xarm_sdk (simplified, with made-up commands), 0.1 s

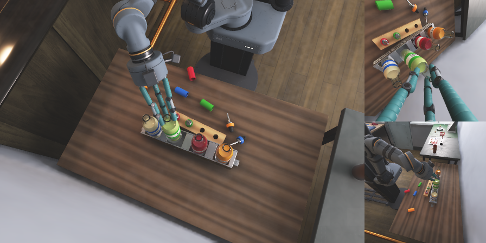R 601 -51 267, 46 42 -78, -29 90 32, 32. Camera 784 140 984, -25 -19 -95, -38 92 -8
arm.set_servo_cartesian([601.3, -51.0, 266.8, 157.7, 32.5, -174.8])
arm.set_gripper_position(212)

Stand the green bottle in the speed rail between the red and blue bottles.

arm.set_servo_cartesian([605.8, -48.6, 257.8, 157.7, 32.9, -174.4])
arm.set_gripper_position(0)
